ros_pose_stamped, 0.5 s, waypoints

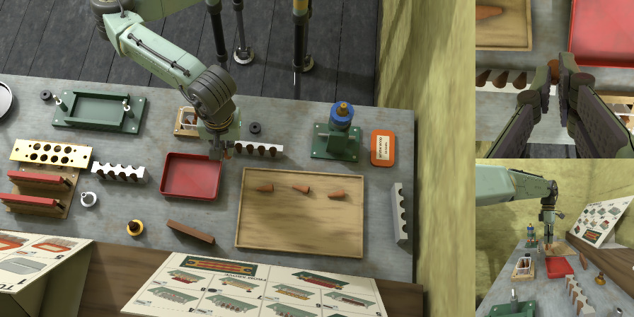R 706 60 114, 3 0 -100, 12 -99 0, 7. Camera 1135 264 1130, -37 -15 -92, -21 97 -8
pose: {position: {x: 0.7058, y: 0.0601, z: 0.1140}, orientation: {x: -0.998, y: -0.060, z: -0.014, w: 0.000}}
gripper: {position: 0.0070}

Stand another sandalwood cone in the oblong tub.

pose: {position: {x: 0.6175, y: -0.0488, z: 0.1082}, orientation: {x: -0.999, y: -0.036, z: -0.010, w: 0.000}}
